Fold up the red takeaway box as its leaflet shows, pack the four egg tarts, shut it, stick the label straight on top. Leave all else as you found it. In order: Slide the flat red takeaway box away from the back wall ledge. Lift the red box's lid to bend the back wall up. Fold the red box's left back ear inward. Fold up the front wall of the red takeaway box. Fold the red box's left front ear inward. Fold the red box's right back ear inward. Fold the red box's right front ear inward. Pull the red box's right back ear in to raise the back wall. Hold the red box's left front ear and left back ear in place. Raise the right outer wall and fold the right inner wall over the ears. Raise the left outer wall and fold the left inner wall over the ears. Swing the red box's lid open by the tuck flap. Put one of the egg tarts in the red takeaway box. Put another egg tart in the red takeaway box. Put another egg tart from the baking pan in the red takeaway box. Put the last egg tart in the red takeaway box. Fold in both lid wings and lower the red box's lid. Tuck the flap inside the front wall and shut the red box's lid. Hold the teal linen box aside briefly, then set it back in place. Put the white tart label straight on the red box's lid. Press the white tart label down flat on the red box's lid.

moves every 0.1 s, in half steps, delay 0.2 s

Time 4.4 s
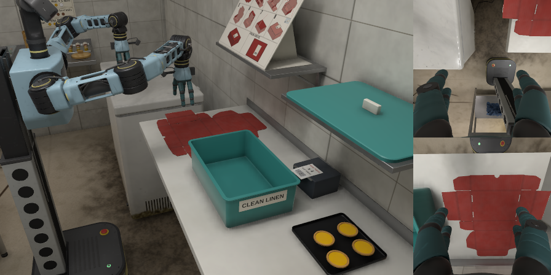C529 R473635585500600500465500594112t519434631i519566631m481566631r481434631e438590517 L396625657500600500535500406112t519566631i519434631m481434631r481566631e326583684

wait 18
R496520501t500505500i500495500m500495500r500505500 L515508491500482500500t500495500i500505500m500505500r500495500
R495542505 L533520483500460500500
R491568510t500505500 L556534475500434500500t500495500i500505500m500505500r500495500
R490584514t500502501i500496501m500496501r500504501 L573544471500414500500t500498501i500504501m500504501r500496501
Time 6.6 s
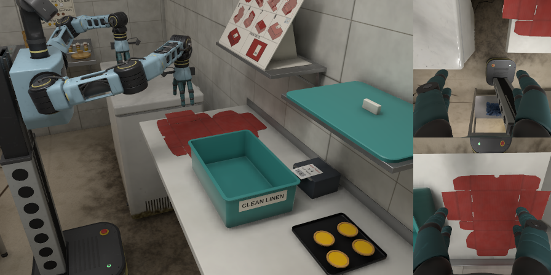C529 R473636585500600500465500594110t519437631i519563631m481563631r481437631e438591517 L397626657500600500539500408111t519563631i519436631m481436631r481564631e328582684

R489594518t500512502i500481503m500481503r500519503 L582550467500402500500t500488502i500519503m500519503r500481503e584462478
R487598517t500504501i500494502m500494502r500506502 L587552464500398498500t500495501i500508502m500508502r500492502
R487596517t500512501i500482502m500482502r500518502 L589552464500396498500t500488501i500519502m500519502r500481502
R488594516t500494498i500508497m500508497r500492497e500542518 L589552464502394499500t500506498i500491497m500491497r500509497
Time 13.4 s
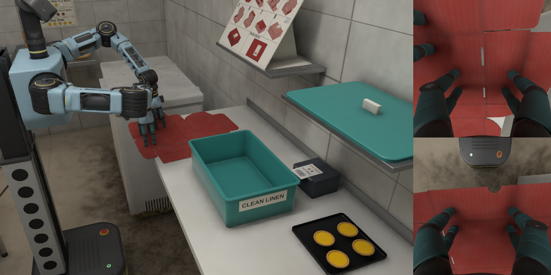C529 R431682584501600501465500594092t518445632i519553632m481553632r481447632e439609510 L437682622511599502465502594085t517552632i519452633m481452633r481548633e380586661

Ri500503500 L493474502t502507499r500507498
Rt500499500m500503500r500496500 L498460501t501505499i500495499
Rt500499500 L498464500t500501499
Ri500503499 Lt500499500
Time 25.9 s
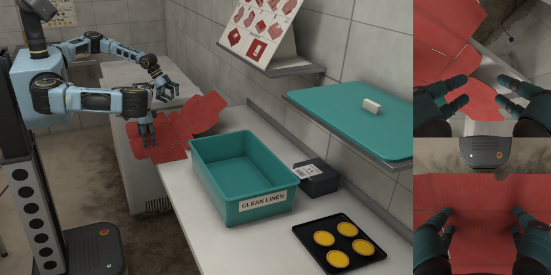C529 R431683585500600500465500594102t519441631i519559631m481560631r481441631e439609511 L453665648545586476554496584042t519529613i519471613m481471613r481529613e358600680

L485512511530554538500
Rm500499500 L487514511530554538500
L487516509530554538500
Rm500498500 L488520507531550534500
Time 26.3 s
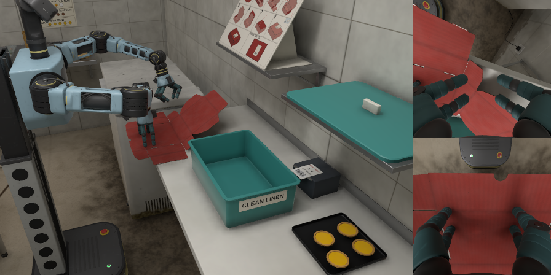C529 R431683585500600500465500594102t519441632i519559631m481559631r481441632e439609511 L451668650519596480577498564042t519529613i519471613m481471613r481529613e368599674

Ri500498500 L489526503527546531500
Rt500501499 L495542497521532524500
L499554487513520514500
Rr500503500 L501546486
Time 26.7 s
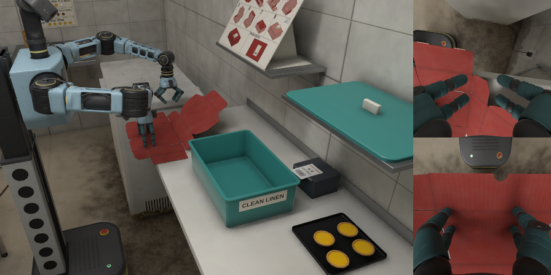C529 R431683585500600500465500594102t519441632i519559631m481559631r481441632e439609511 L448671652497600493591506542042t519529613i519471613m481471613r481529613e377600667

hold
hold
hold
L499500498500500500500
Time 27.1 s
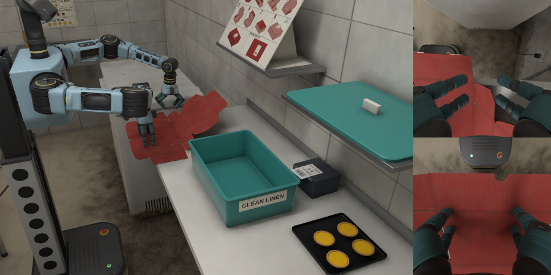C529 R431683585500600500465500594102t519441631i519559631m481559631r481441631e439609511 L449678650492600497593508536042t519529613i519471613m481471613r481529613e380602664

Rt500500501m500499501
Rr500503501
R497502497
R497490497
R503476497i500498501
R531474499
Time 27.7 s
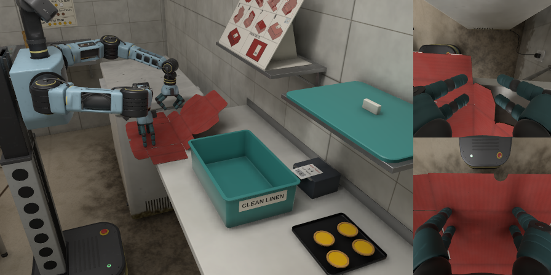C529 R430683585500600500465500594102t519441631i519559631m481559631r481442631e439609511 L449678650492600497593508536042t519529613i519471613m481471613r481529613e380602664

R563480505500502500500i500501500r500499500
R591492508m500501500r500498500
R600500511500504500500 L498500500
R577512507
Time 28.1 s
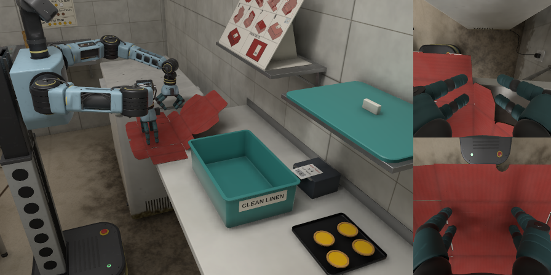C529 R438679585500600500465500594101t519441631i519558631m481558632r481443632e439608510 L449678650492600497593508536042t519529613i519471613m481471613r481529613e380602664

R545520503
R516522500e499508512
R502520499e499502504
R493512496 L491498496
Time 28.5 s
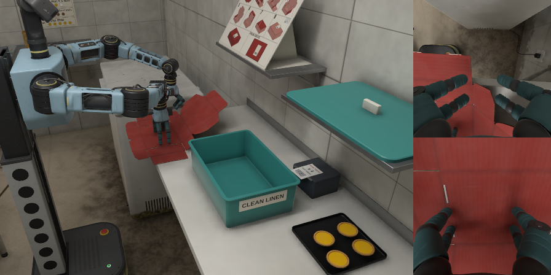C529 R448682586499600500467500594101t519441631i519559631m481559632r481441631e439610512 L449678650492600497593508536042t519529613i519471613m481471613r481529613e380602664

R485508494 L485498492500502500500
R476506490500498500500 L480498489
R468506486m500499500 L478498488
R467506485500496500500m500499500 L477496486
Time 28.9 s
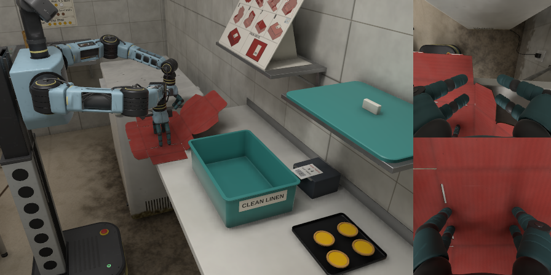C529 R447683586500600500466500594102t518441631i519559631m481559632r481441631e439609512 L447678650492600497593508536042t519529613i519471613m481471613r481529613e379602665

R470506488m500499499r500500499 L477496486500502500500
R478506490t500500499
Ri500501500
L495500497
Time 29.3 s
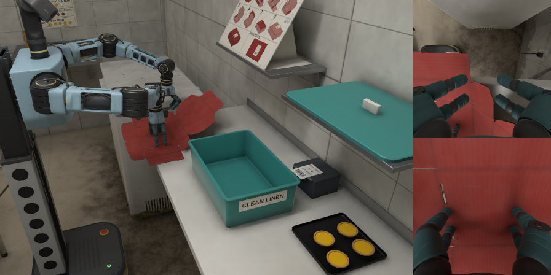C529 R443683584501600500465500594102t518441631i519559631m481559631r481441631e439609510 L444678648492600497593508535042t519529613i519471613m481471613r481529613e377601667

hold
Rt501500501r500500501
hold
Rm500499501 L498502500
L500522500
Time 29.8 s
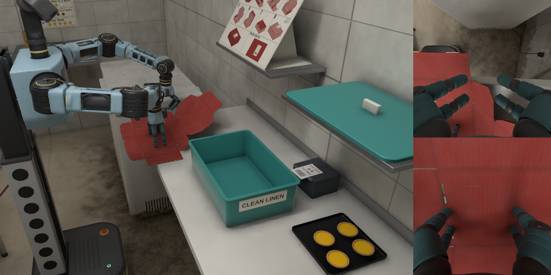C529 R442683584500600500465500594103t519441631i519559631m481559630r481441631e439609510 L444678648492600497593508535042t519529613i519471613m481471613r481529613e377601667

Rt500501500 L501544496
L497546481
L490532467
L478504466493500496500e491494510
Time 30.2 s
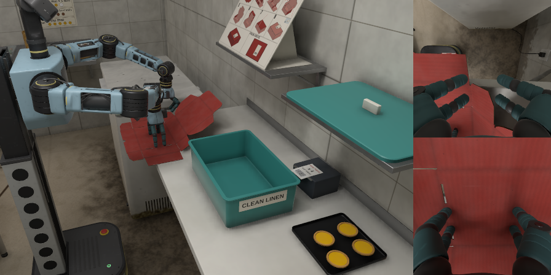C529 R442683584500600500465500594103t519441631i519559631m481559631r481441631e439609510 L444683647492600497593509535042t519529613i519471613m481471613r481529613e378603666

Ri500499500 L466480471485500494500
L458466471475500485500
L450466461467498475500
L455470441468496461500r500499499
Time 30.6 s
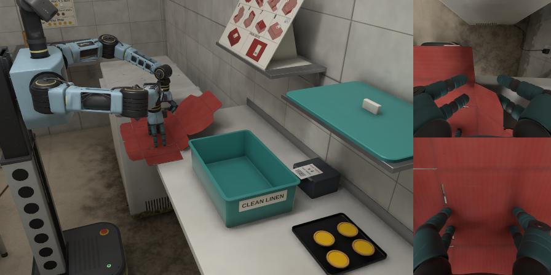C529 R442683584501600500465500594102t519441631i519559631m481559631r481441631e439609510 L440682642495599491594508534042t519529613i519471613m481471613r481529613e374602670

L464478423472492454500
R497506497 L479486410484492455500
Rm500500501 L496496410495492464500
L513506417507494479500
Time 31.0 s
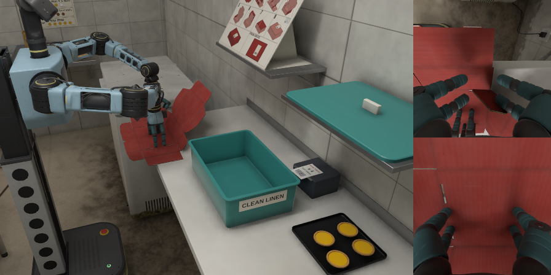C529 R442683584501600500465500594102t518441631i519559631m481559631r481441631e439609510 L435679632518596478592492537042t519529613i519471613m481471613r481529613e361601678

L527516426514498493500
Rt501501501 L534520445519500507500
L535520459519502515500
L529516474516502518500
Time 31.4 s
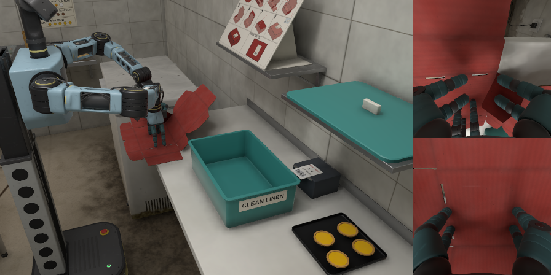C529 R442683584501600500465500594102t519441631i519559631m481559632r481441631e439609510 L438680620525595484591483538042t519529613i519471613m481471613r481528612e368601674

Rm500500499 L522512485512502517500
hold
Rt500501500 Lr500501501
hold
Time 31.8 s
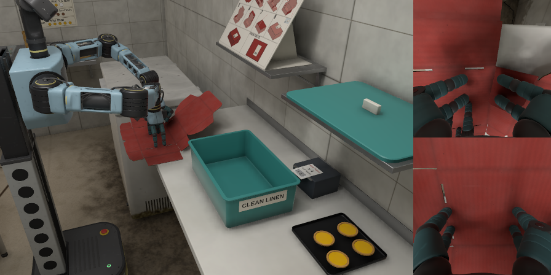C529 R442683584501600500464500593102t519441631i519559631m481559631r481441631e439609510 L442683617516598490592489537042t519529613i519471613m481471613r481528612e377602667

L500500498
Ri500499501
Rr500500499
hold
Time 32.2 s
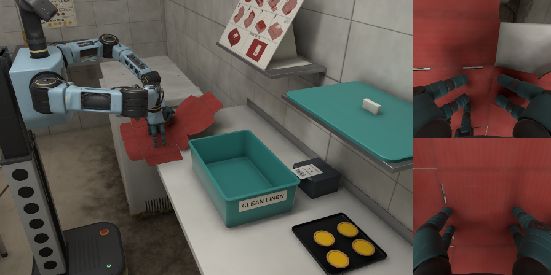C529 R442683584500600500465500593102t519441631i519559631m481559631r481441631e439609510 L442683617515598491593489536042t519529613i519471613m481471613r481529613e378602666

L496498501499500498500
L486492505494500490500
Rm500499501 L476486515487498484500
Rr500500501e500502500 L460476537480498481500e422490563
L445472548478498482500
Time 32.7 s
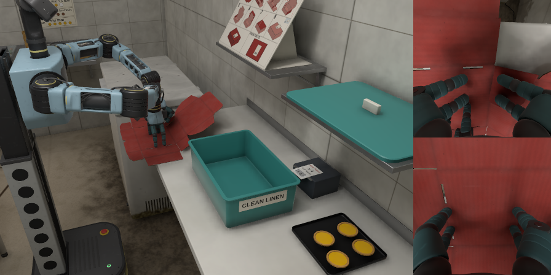C529 R442683584500600500465500594102t519441631i519559631m481559631r481441630e439609510 L442682618518598489592487537042t519529613i519471613m481471613r481529613e375602669

L421480519494498482500
Ri500499500 L401490475515498483500
Rr500501500 L388500437531496483500
Rt500501500 L382504419538496481500
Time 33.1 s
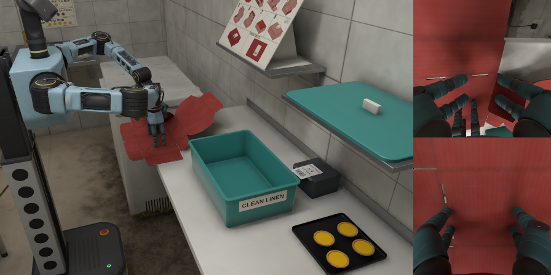C529 R442683584500600500465500594102t519441631i519559631m481559631r481441631e439609510 L433679623528594483590481539042t519529613i519471613m481471613r481529613e362600678

L381504415540494479500
L385506416540494479500e590518436
L401512424533496482500e597526423
Rm500499500 L421526435527496484500
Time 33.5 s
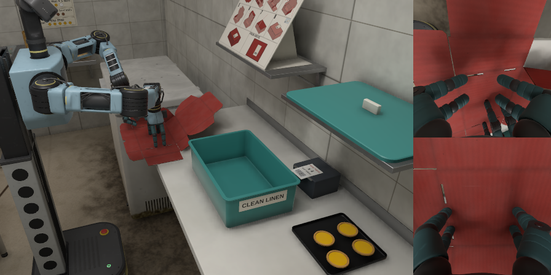C529 R442683584500600500465500594102t519441631i519559631m481559631r481441631e439609510 L415680611537593503587465535042t519529613i519471613m481471613r481529613e369601674

L447542450
L470552464
L500542484
Rm500499500 L523524499
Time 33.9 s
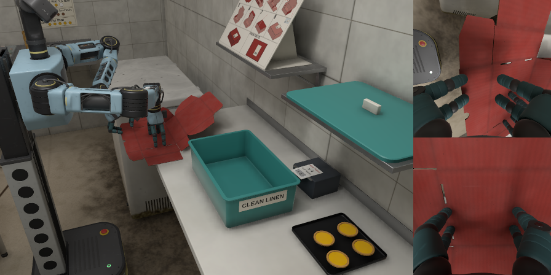C529 R442683584500600500465500594102t518441631i519559631m481559631r481441631e439609510 L403684602544588516583453531042t519529613i519471613m481471613r481529613e381607662

L535506509
Rr500501501 L534494511
L523474508e494474509
L513456505e494466507
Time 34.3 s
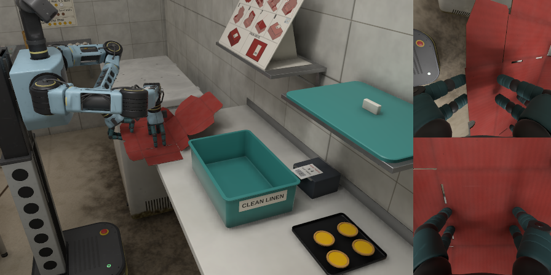C529 R442683584500600500465500594102t518441631i519559631m481559631r481441631e439609510 L406688601544588517582453531042t519529613i519471613m481471613r481529613e381608662

L515442506
L523436508
L534438511
L546446515i500501499m500501499
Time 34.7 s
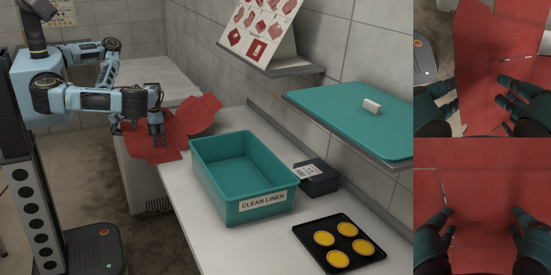C529 R442683584501600500465500594102t518441631i519559631m481559631r481441631e439609510 L409682603544588517582453531042t519529613i519471613m481471613r481529613e380603664

L555460520
Rt501500501r500501500 L563474522
Ri500498500 L563490522e495484503
L559502519i500501499m500502498e500492498
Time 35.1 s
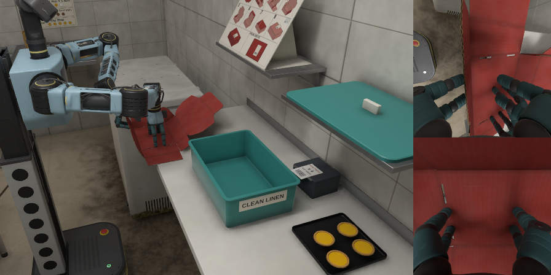C529 R442683584501600500465500594102t518441631i519559631m481559631r481441631e439609510 L416674605544588516582453531042t519529613i519471613m481470614r481529613e378599666

L548510516e500502500
L536514513e500508500
Rt500501500i500499501 L520512509
Rm500501500 L511508505i500499501
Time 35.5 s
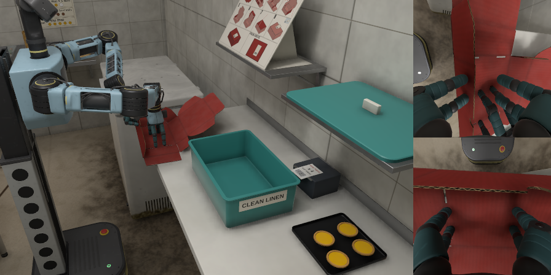C529 R442683584501600500465500594102t519441632i519558631m481559631r481441631e439609510 L425674608544588516583453531041t519529613i519472612m481471613r481529613e378598666

hold
hold
Ri500499500
L500500500
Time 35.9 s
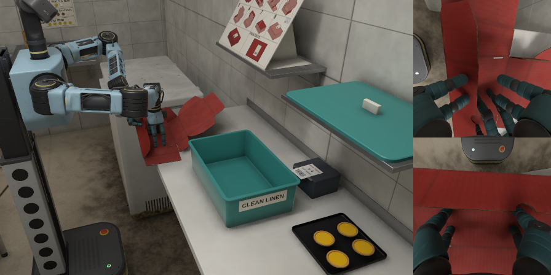C529 R442683584500600500465500594102t519441631i519559631m481559631r481441631e439609510 L427676609544588516583453531042t519529613i519471613m481472612r481529613e378598666

L496498499
Rt500501499r500502500 L481488493
L462482486m500500501
Rm500500501 L444484478m500499501
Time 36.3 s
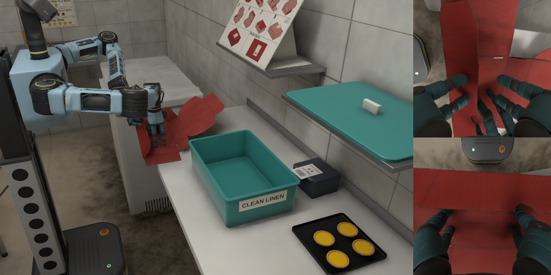C529 R442683584500600500465500594102t519441631i519559631m481559631r481441631e439609510 L427676609544588516583453531042t519529613i519471613m481472612r481529613e377598666

Ri500499501 L434488477
Rt500500501 L428486490
Rm500499500 L429482505497500503500e476488523
L434482519484502513500
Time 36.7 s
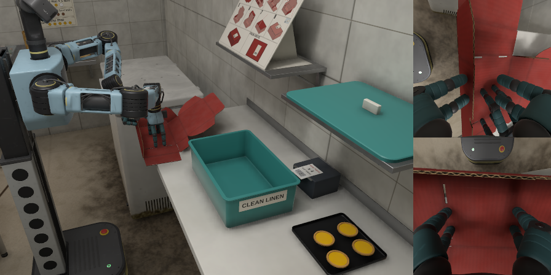C529 R442683584501600501465500594102t519441630i519559631m481560631r481441631e439609510 L419673606545588516582453531042t519529613i519471613m481471613r481529613e377598667

Rr500501501 L440486524469506523500
L446492528455508532500
L448492526446510534500
L451492525441512531500
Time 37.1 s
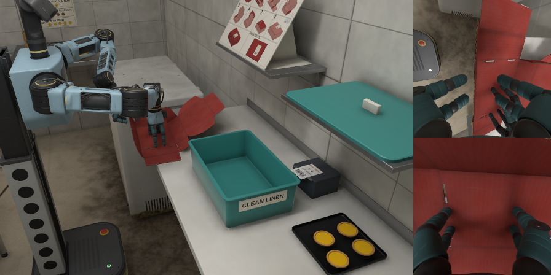C529 R442683584500600500465500594102t519441631i519559631m481559631r481441631e439609510 L408671609538592507586462534042t519529613i519471613m481471613r481529613e365597676

L451492525440512524500
Rt499500500 L451494525442508517500
L446498526448506512500
L434510527456506512500
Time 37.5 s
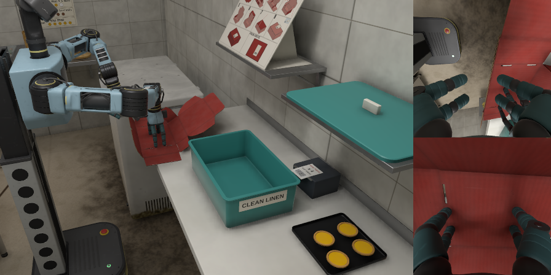C529 R442683584500600500465500594102t519441631i519559631m481559631r481441631e439609510 L400670612522595477593487536042t519529613i519471613m481471613r481529613e341600685

L425518527468508515500
L442518519479508511500
Rt500501501
L485504502
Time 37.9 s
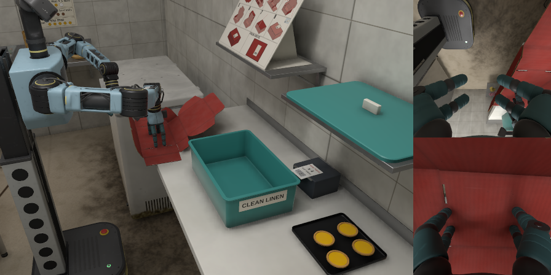C529 R442683584500600500465500594102t518441631i519559631m481559631r481441631e439609510 L390671616515588455594502534042t519529613i519471613m481471613r481529613e322604686

Rt501501501
Rt501501500i500500499m500500499
hold
L500506498
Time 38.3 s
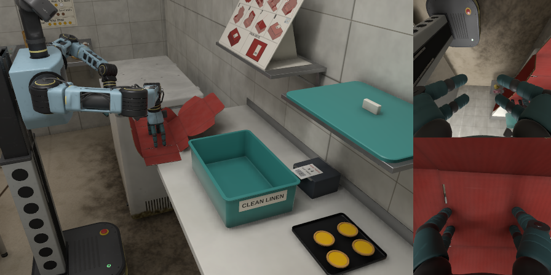C529 R442683584500600500465500594102t518440631i519559631m481559631r481441631e439609510 L387672617512587451595505532042t519529613i519471613m481471613r481529613e320604686

Rr500502500 L501528502505500497500
Rt500502500 L500554506508500492500
Ri500500501m500500501 L501574511509502488500
Rr500502501 L507574514512500484500
Ri500500501 L537544526518498484500
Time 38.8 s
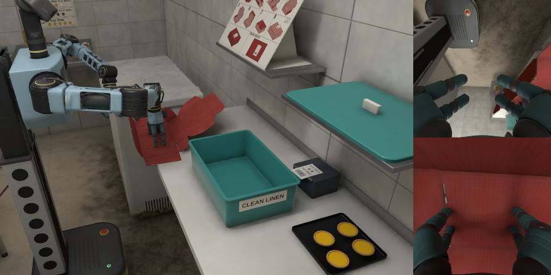C529 R442683584500600500465500594102t519441631i519559630m481559630r481441631e439609510 L387677618514587453595502532042t519529613i519471613m481471613r481529613e321606686

L566512535527492484500e548490506
L587490530534492486500e582482502
L593484517539492491500e611480495
L589484497534498504500
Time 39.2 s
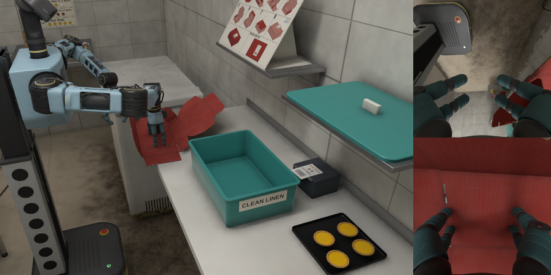C529 R442683584501600500465500594102t519441631i519559631m481559631r481441631e439609510 L393684622522590462594491533042t519529613i519471613m481471613r481529613e328606687

L580484479525502516500
L563486460510506525500r500499499
Rt500501501 L547488446501508529500
L529492435499508529500
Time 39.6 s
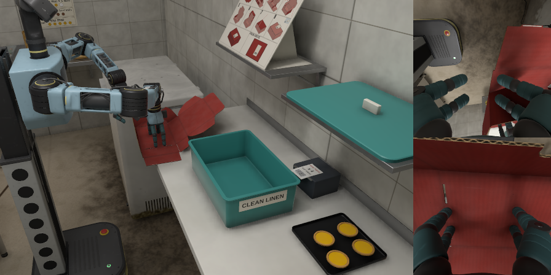C529 R442683584500600500465500594102t519441631i519559631m481559631r481441631e439609510 L407682623519596478594489532042t519529613i519471613m481471613r481529613e348602684

L513496429502506525500
Rr500502500 L500502434510504519500r500501500
L490506442515502516500
L484506455516500510500
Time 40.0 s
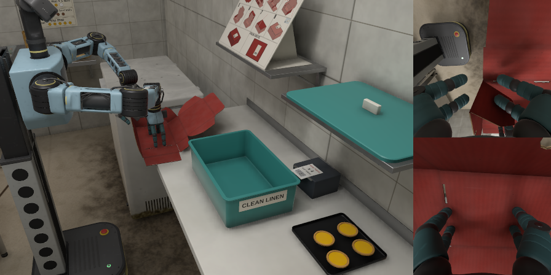C529 R442683584500600500465500594102t519441631i519559631m481559631r481441631e439609510 L411682613503598479596503529042t519529613i519471613m481471613r481528612e363602678

L483504469515500508500r500501501
Rt501500500 L488502483
hold
hold
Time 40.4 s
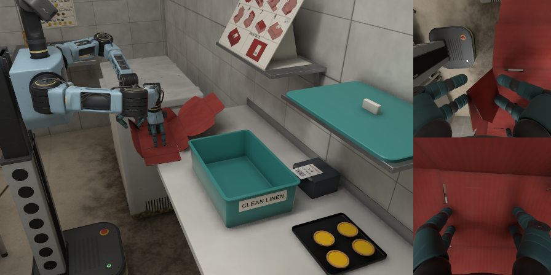C529 R442683584500600500465500594102t519441631i519559631m481559631r481442631e439609510 L409682607497599487596507529042t519529613i519471613m481471613r481528613e371601673

hold
L500500500
L505498512493500496500
Rm500499500r500501501 L512494528487500493500
Rt499500500 L511492556483498484500e431498545
